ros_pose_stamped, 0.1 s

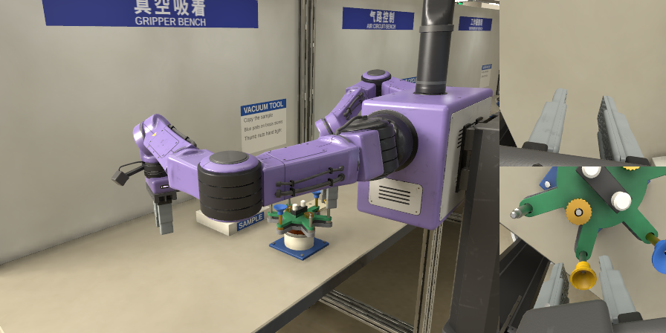R 309 -26 151, 0 0 -100, 77 -63 0, 35. L 469 428 197, 0 0 -100, 91 -41 0, 35. Base. Camera -254 926 585, 64 -71 -29, -75 -67 -3
right_pose: {position: {x: 0.3094, y: -0.0261, z: 0.1510}, orientation: {x: 0.904, y: 0.428, z: 0.000, w: 0.000}}
right_gripper: {position: 0.0353}
left_pose: {position: {x: 0.4690, y: 0.4278, z: 0.1972}, orientation: {x: 0.840, y: 0.543, z: -0.002, w: 0.001}}
left_gripper: {position: 0.0347}
base: {forward: 0.0000, left: 0.0000, turn_left: 0.000}

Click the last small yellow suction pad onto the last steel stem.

right_pose: {position: {x: 0.3093, y: -0.0295, z: 0.1799}, orientation: {x: 0.904, y: 0.428, z: 0.000, w: 0.000}}
left_pose: {position: {x: 0.4690, y: 0.4279, z: 0.1972}, orientation: {x: 0.840, y: 0.543, z: -0.002, w: 0.001}}
base: {forward: 0.0001, left: 0.0000, turn_left: 0.000}
